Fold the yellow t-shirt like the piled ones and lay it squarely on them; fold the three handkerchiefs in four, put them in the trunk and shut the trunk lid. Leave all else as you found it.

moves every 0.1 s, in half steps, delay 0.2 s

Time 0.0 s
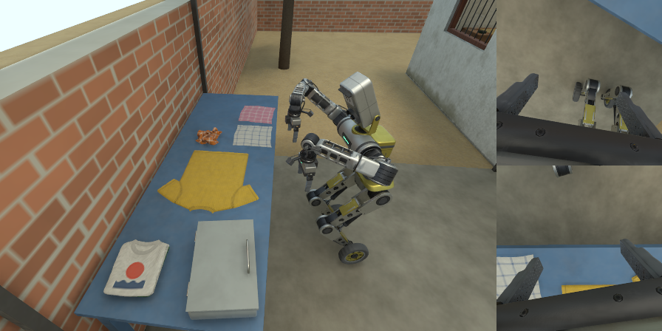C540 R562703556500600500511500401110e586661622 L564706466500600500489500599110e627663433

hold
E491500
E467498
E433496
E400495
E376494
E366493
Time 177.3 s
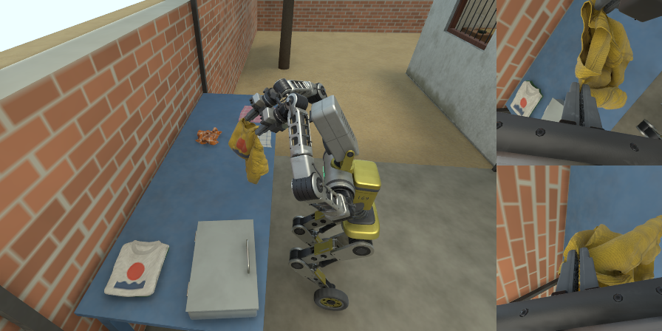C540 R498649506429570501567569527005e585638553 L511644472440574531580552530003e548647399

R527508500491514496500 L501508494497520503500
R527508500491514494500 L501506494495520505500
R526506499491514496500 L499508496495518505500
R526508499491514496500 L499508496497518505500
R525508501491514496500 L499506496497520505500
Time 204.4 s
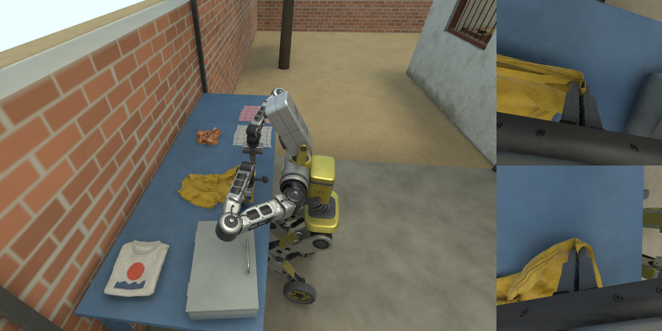C540 R507738538500600500599500489003e543664598 L499738463500600500491500400003e483691393

L500502498500502500500
hold
L500500500
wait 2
B498500500
B490500500
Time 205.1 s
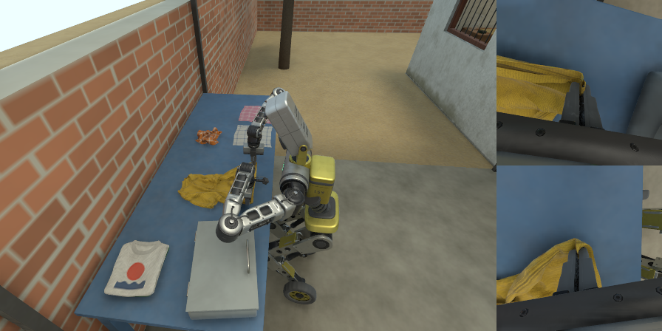C540 R508739538500600500599500489003e544664598 L499739463500600500489500401003e484692393

B476500500
B461500501
B451500501
B450500500
B457500500
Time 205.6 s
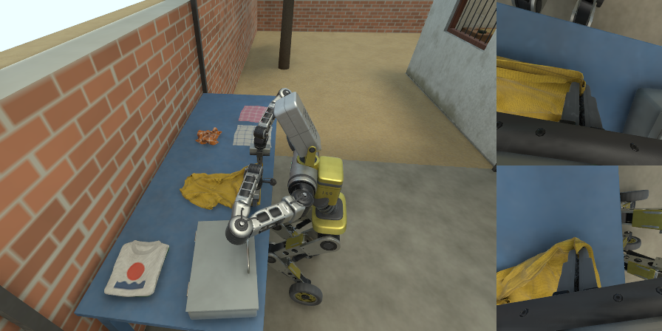C540 R519739535500600500599500489003e552664596 L511739460500600500489500401003e493692390

B471500500
B488500500
hold
hold
hold
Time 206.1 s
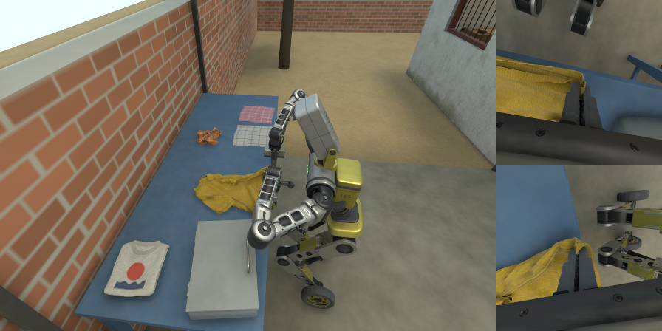C540 R536739532499600500599501489003e571664591 L527739456500600500489500401003e512692386

hold
hold
R500500500 L500500500
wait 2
R503504504498500498500 L502502502500500498500
R503506508497500496500 L503506504501500496500
R506510511497500494500 L505512507503500493500
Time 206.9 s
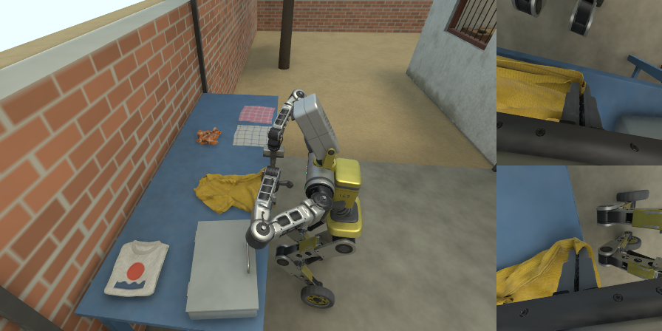C540 R535739532500600500599500489003e570664591 L527739456500600500489500401003e511692386

R508514515495500493500 L507514509505502493500
R509516517493500491500 L508516513505502491500
R509516519493498491500 L508516513504502489500
R511518519493498491500 L510518513506502489500
R511518521493498491500 L510518513506500489500
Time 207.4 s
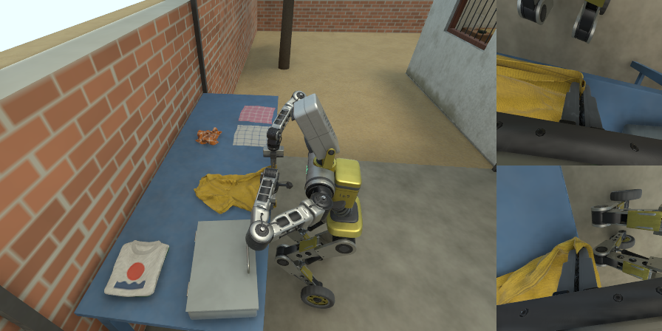C540 R537742535505600495599494489003e573668595 L528742458506600503489504401003e510694386

R509518521493500491500 L510518513504500489500
R509518519494500489500 L508518513504502489500
R511516519495500491500 L508516511504502489500
R511514517495498493500 L507514509505502491500
R506510513495498495500 L507510507503500493500
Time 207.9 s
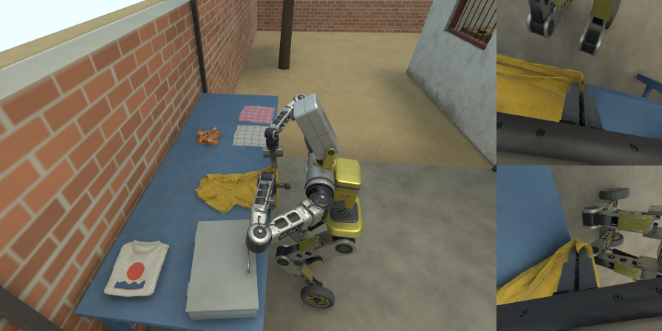C540 R539747540514598488598485491003e577675600 L531747462516598508489510401003e510699387

R503508510497500494500 L505506505501500496500
L502504502
L500502500
hold
hold
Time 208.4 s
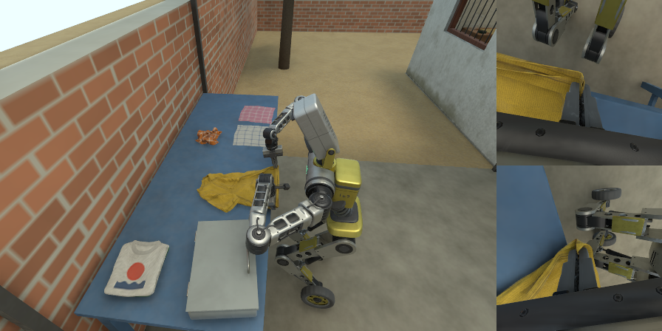C540 R541750543519597484597479492003e579679602 L532750464522597511489514402003e509701387

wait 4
R501496506500498500538 L499496492500500500537
R502488512 L498490484
R500476512502498502500 L496478484498500502500
R497466507507498503500 L494466489494498503500
R492458503507498505500 L493458493492496503500
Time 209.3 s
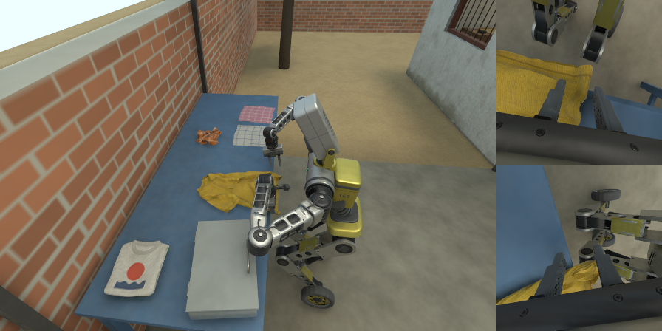C540 R541748544519597484598479492041e580679603 L532748462522597511489514401040e511701385

R490456503507496503500 L491454495495494505500
R488458504505492505500 L488456498495492507500
R484460502505490507500 L484460498493490507500e497468510
R478462499505488507500 L478462501491486507500e496466515
R473464496505484507500 L474466502493484507500e498472512
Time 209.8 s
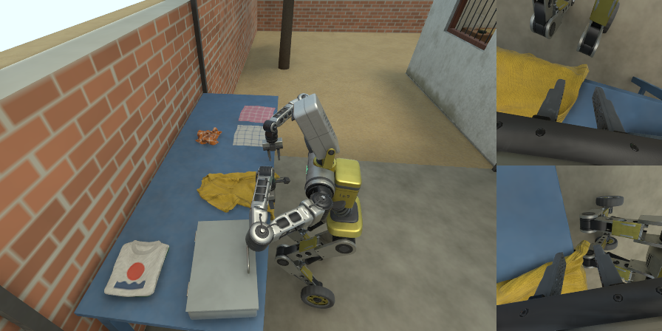C540 R539737545515598490599484496041e582675601 L529737461517598507494508400040e511695386

R467468493505484509500 L470468502493484507500
R465472493505486509500 L466470503493484509500
R465476493505486507500 L466476505493486509500
R467482493505488505500 L466482505495488507500
R473486492503492506500 L472488504497490505500
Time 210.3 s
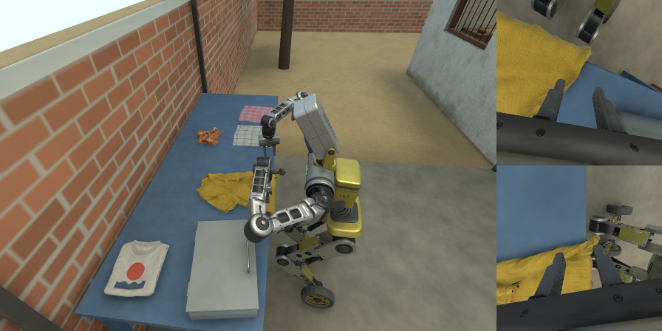C540 R531728544509600497599492509041e577669597 L521728461509600502508501400040e510688389

R481492493501494504500 L480490503497494505500
R490496497 L490494501
hold
hold
hold
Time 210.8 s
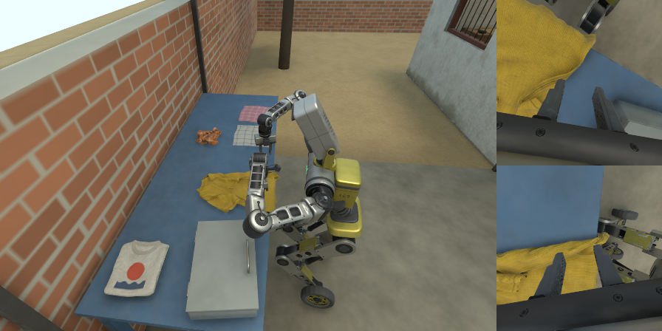C540 R525725543506600499599495515041e573666594 L516725462505600499514498401040e509685392

L500500500500498500500
hold
hold
hold
hold
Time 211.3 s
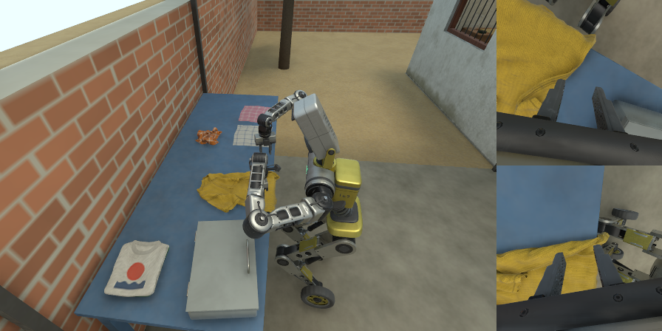C540 R525725543506600499599495515041e573667594 L516725462505600499515498401040e509685392

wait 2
R491500493500494502500 L492502501500502500503
R482500486500488502500 L484502500
R472502478500480500500 L474502502502504500500
R466502473500474500500 L466502503502504502500
R457504470500472502500 L460504502502504502500
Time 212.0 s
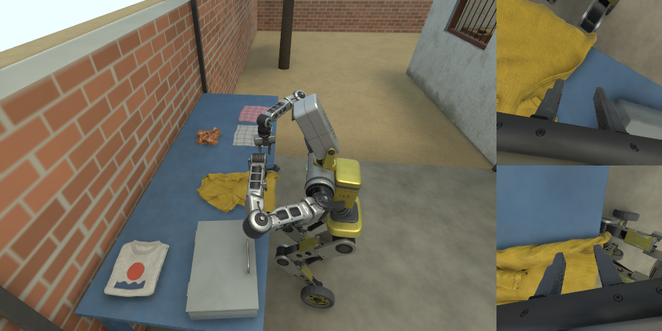C540 R523725541505600499598496519041e571666593 L514725462505600499514498401043e509686392

R453504467498468502500 L456506502502506502500
R452506465498466502500 L456508502502506502500e500504498
R454506464498466502500 L456510502503506504500
R456508464500468502500 L456510502503506504500
R454508464500468502500 L456512502502506502500
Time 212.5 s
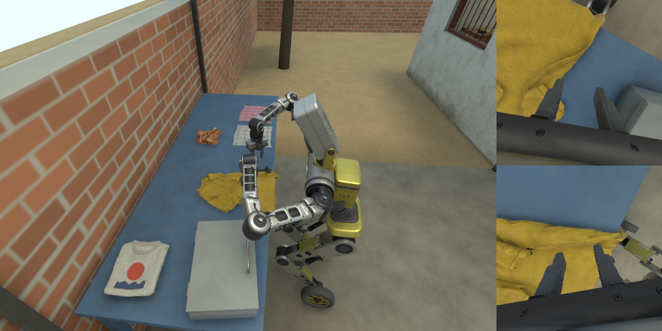C540 R512726533504600500589496545041e559666585 L504727463504600501509501400043e508688392

R455510466499466504500 L458516504502506502500
R457512468499466504500 L458516504503506504500
R459512466498468502500 L458518504503508504500
R457512466498468502500 L460520504502508502500
R457514468498466502500 L460522504502506502500
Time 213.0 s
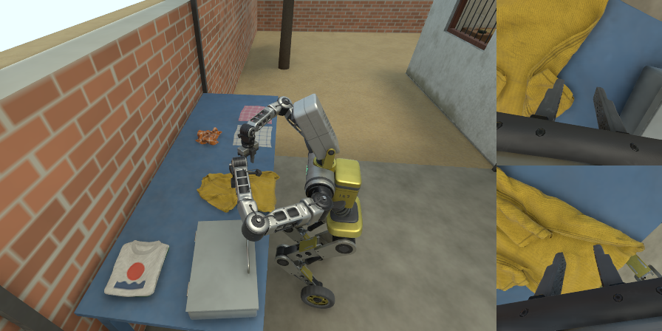C540 R500729524502600500571498571041e548668576 L492730464502600503504503400043e507691393

R459516468500466502500 L460522504503506504500
R459518468500468502500 L462524504502508502500
R459522468498468502500 L466528505502508502500
R459532470498466502500 L470532504500508502500e495508509
R461540469500466502500 L472534504500508500500e495508509
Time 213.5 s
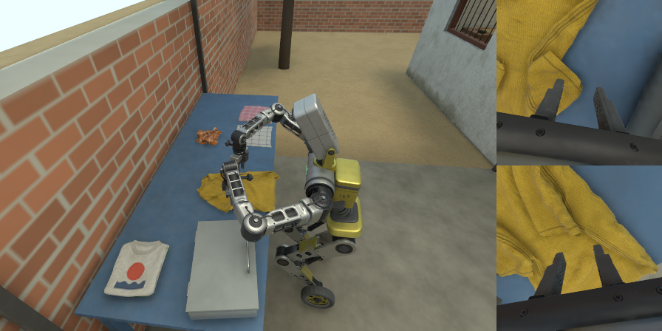C540 R488733515501600500546499589041e538673566 L481736464501600505497505400043e505694395

R465542471500470500500 L476532503500506500500
R470542476500474500500 L480530501500504500500
R477536481500480500500 L486524502500504502500
R482526486500484502500 L490518501
R491512493 L496510501500502500500
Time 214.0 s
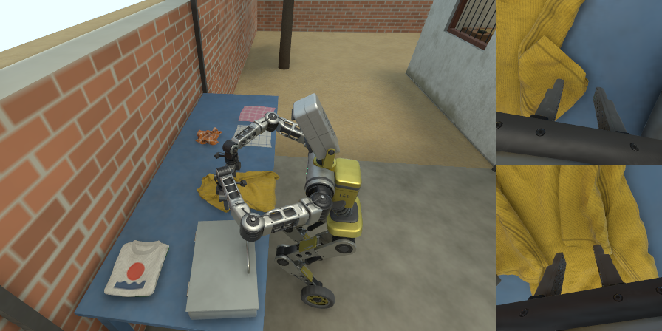C540 R479743507501600500518500598041e531681556 L474745465501600505490505401043e504698398

L498502500
hold
hold
R500506500 L500504500
R500512498 L500510500
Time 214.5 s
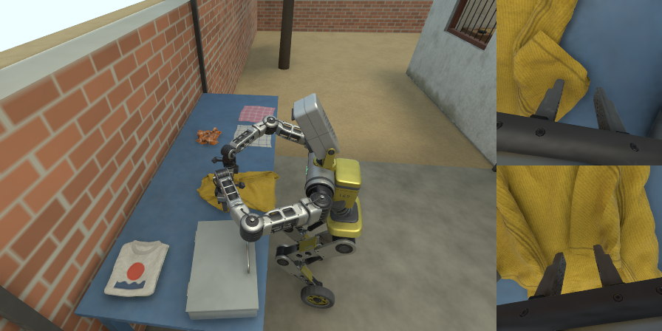C540 R476746505500600500511500599041e529683553 L473747466501600505489505401043e504699398

R498518498 L500518498
R498522498 L500524498
R500526498 L502526498
R500526498 L500524498
R500520498 L500520500
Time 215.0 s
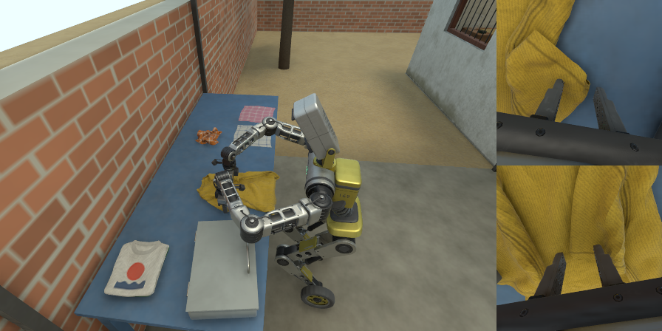C540 R476751505500600500511500599041e529685553 L473752465501600505489505401043e504700398

R500514498 L500514500
R500508498 L500508500
hold
hold
R500504500
hold
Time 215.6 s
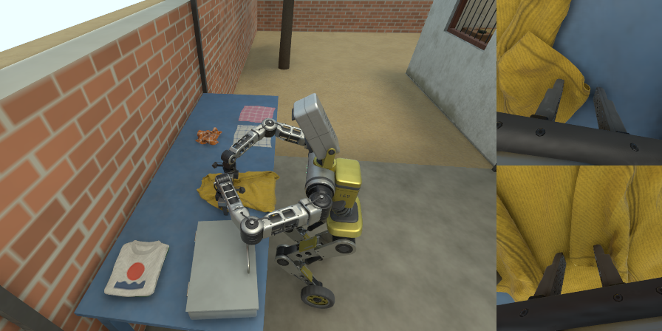C540 R476754504499600500511500599041e528687553 L473755465501600505489505401043e504702398

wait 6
R499504496498500498490 L499504496500500500460
R499504490498500498490 L499504490500500500460
R498504488500500500490 L498506488498500500490
R498504486500500500490 L498506488498500500495
R498504488500500500490 L498506488
R500504488498500500490 L498506486
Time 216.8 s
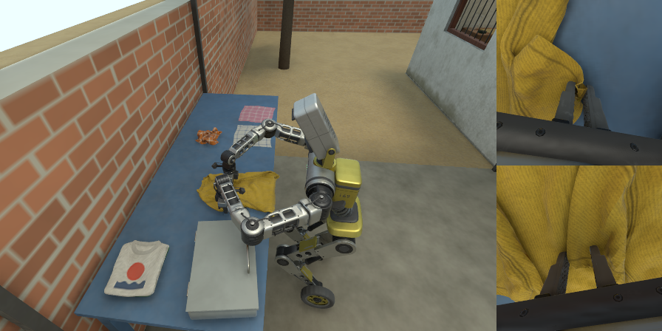C540 R476754503500600500511500599028e528688551 L473755464500600506489506401013e504702397

R501504492498500500491 L499506490
R499504496500500498494
hold
hold
R500504498498500500500
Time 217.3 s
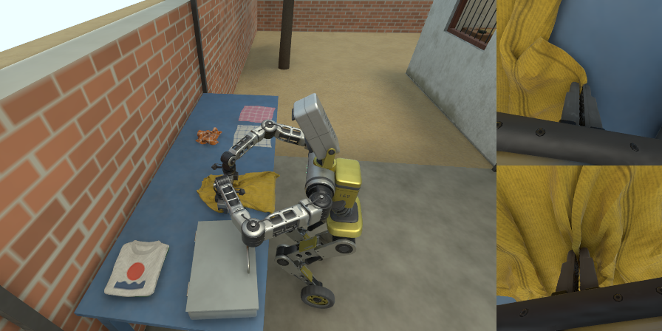C540 R476754501500600500512500599005e527688550 L472755462500600506489506401003e505702395

hold
hold
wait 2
R498498502
R499490504502500500500 L499504496
R497478508 L499502496
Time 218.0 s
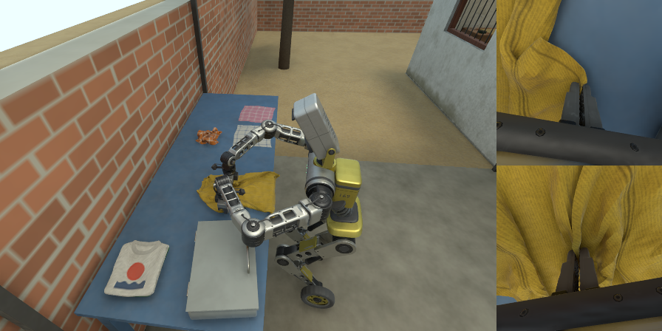C540 R476754501500600500512500599005e527688550 L472755462500600506489506401003e505702395

R498470512504500499500 L497500496
R499466518504500499500 L497498496
R499464518504500499500 L495496497
R497464523504500499500 L495494497
R497466523 L496494499
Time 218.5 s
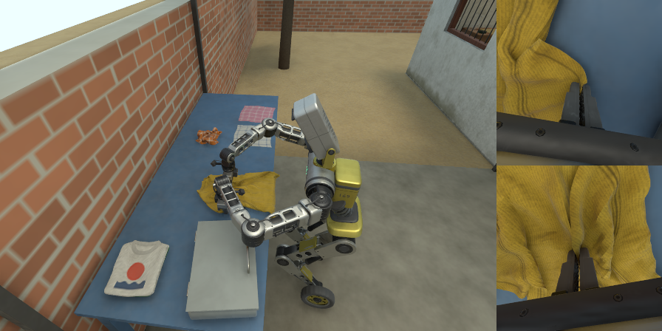C540 R475748503500600502511498599005e528685550 L472755462500600505489505401003e505702395

R498468525 L498494498
R500470526498500500500 L498494500
R498470529496500501500 L498494498
R498472531496500501500 L498494498
R498478531e513486520 L498496498
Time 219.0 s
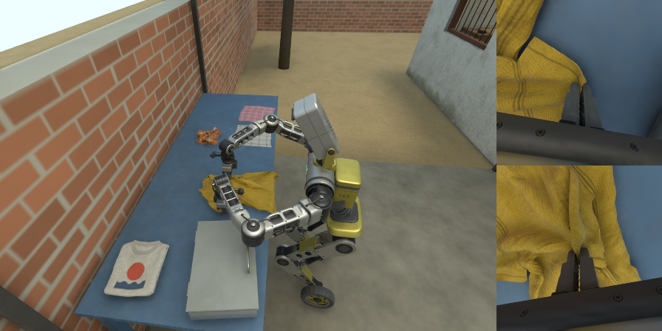C540 R475739510500600504511496599005e530681554 L471753461500600505489505401003e505702395

R500482528498500500500e511486517 L498496498
R499486520
R498490516498500500500 L500498498
hold
R501498504
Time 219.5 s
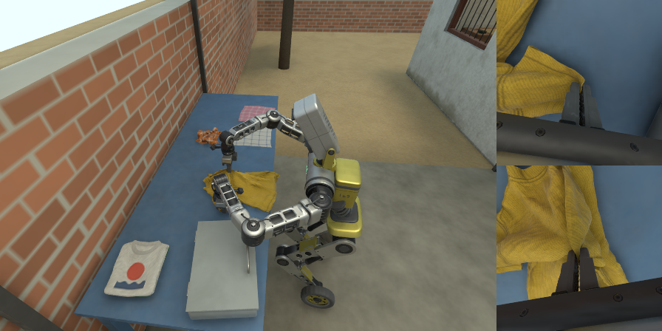C540 R475733517500600501511499599005e533678559 L471752461500600505489505401003e505701395

hold
hold
hold
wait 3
R502506498
R501514494
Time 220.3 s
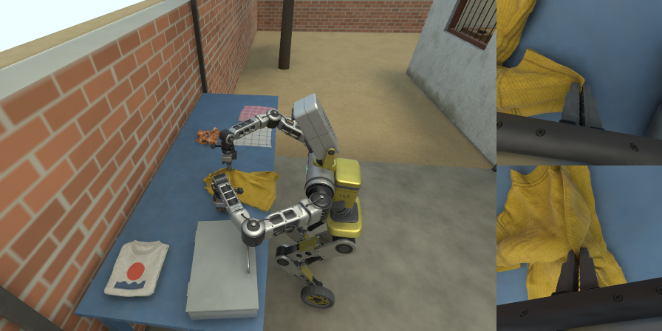C540 R475733518500600500511500599005e534677560 L471751461500600505489505401003e505701395

R503522490
R504530485
R504536483
R504538483
R503540481
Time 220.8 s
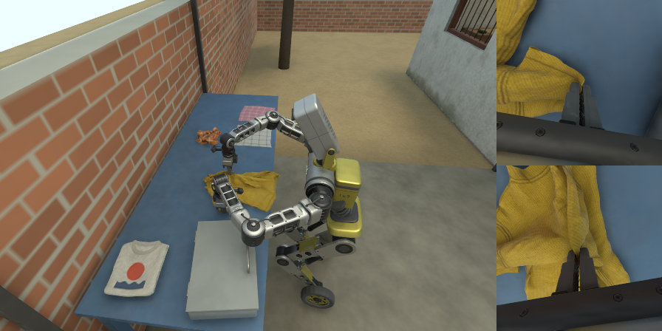C540 R475738516500600500511500599005e533679560 L471752461500600505489505401003e505701395

R504542483
R504538483
R504532485
R502524488
R501518492
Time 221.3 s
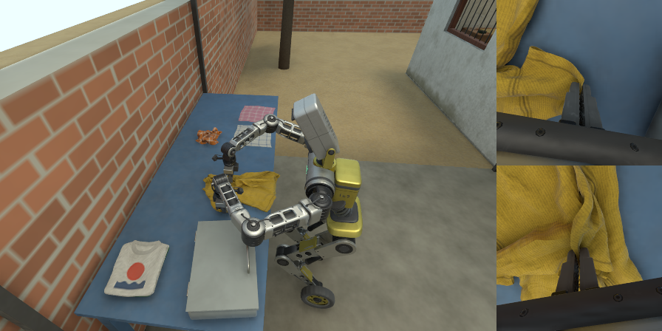C540 R476749511500600500511500599005e531684558 L471752461500600505489505401003e505701395

R501510496
R500504500
hold
hold
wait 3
R498502500
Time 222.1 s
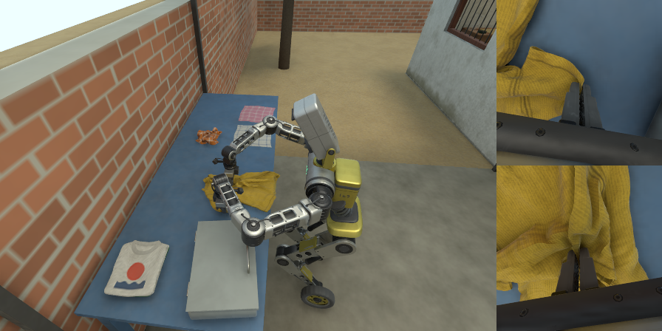C540 R476752510500600500511500599005e530686557 L471752461500600505489505401003e505701395

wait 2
R500500500
hold
R500496502500500500540
R501490508
R502480512
R500468516
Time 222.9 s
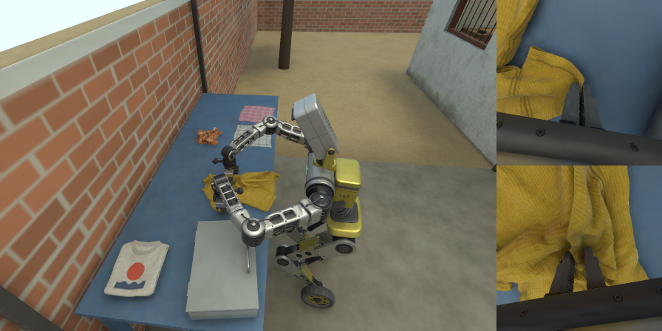C540 R476751510500600500511500599031e530686557 L471752461500600505489505401003e505701395

R498460516
R497454519
R497454523
R496456529
R493462533
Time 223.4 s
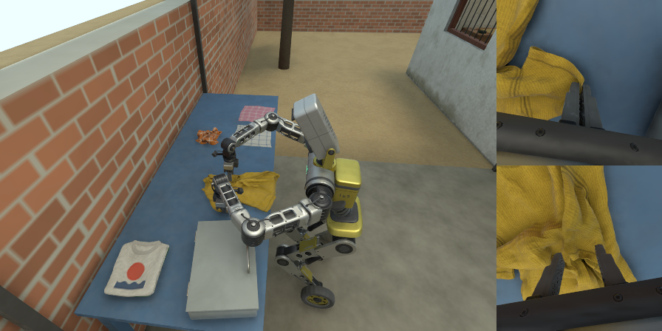C540 R476742515500600500511500599045e532682559 L471752461500600505489505401003e505701395

R491466538
R492470542
R493474546
R491478548
R489482548
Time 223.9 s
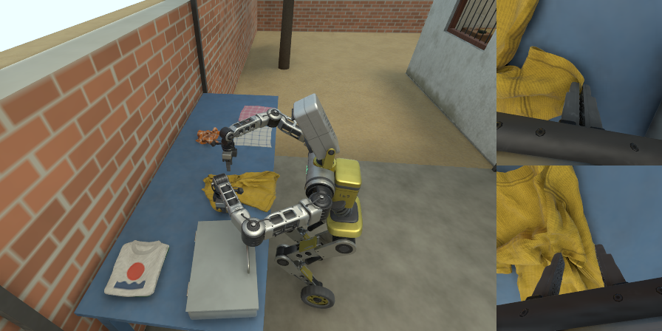C540 R474732525500600500511500599045e535678563 L471752461500600505489505401003e505701395

R489486546
R490490544
R491494538
R492498529
R496500517
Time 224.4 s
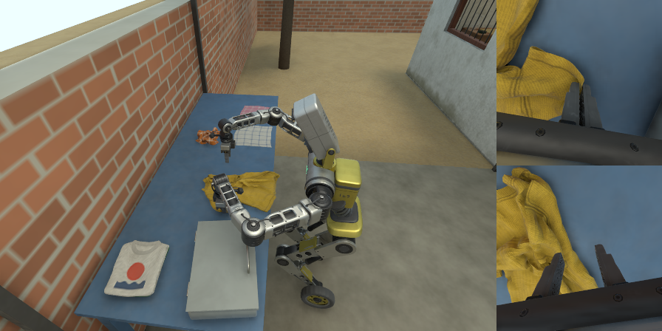C540 R471728537500600500511500599045e537678567 L471752461500600505489505401003e505701395

R499500506
hold
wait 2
R501500490500500500490
R503500477
R507502465
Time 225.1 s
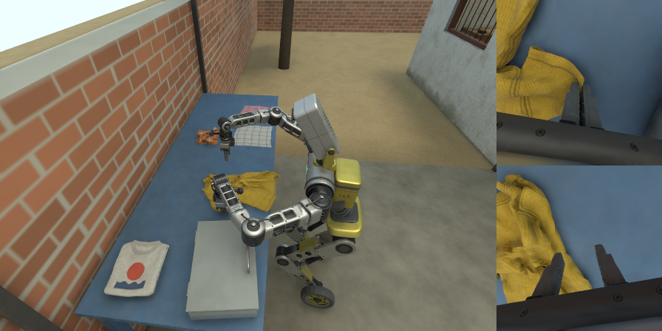C540 R471728540500600500511500599045e537678568 L471752461500600505489505401003e505701395

R508506456
R509510450
R510516446
R512522444e491498479
R512528446
